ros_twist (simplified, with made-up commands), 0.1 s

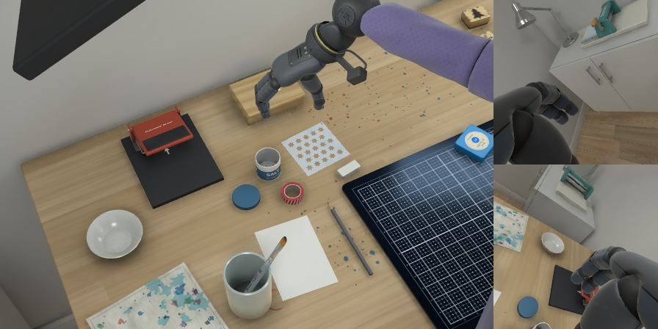R 506 -548 1019, 0 0 -100, 92 38 0, 72, tips 17 -3 105, 26 84 107, 7 84 107. L 564 392 1088, 0 0 -100, -100 0 0, 83, tips 17 11 104, 26 -92 107, 7 -92 107. Camera 266 194 1926, 24 -54 -81, -94 -34 -6

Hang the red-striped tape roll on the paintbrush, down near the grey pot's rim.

right_twist: {linear: {x: 0.004, y: -0.002, z: -0.099}, angular: {x: 0.00, y: 0.00, z: 0.00}}
right_gripper: {position: 0.072}
right_thumb: {thumb_x: 0.000, thumb_y: 0.000, thumb_z: 0.000}
right_index: {index_x: 0.000, index_y: 0.000, index_z: 0.000}
right_middle: {middle_x: 0.000, middle_y: 0.000, middle_z: 0.000}
left_twist: {linear: {x: 0.003, y: 0.001, z: -0.104}, angular: {x: 0.00, y: 0.00, z: 0.00}}
left_gripper: {position: 0.083}
left_thumb: {thumb_x: 0.000, thumb_y: 0.000, thumb_z: 0.000}
left_index: {index_x: 0.000, index_y: 0.000, index_z: 0.000}
left_middle: {middle_x: 0.000, middle_y: 0.000, middle_z: 0.000}
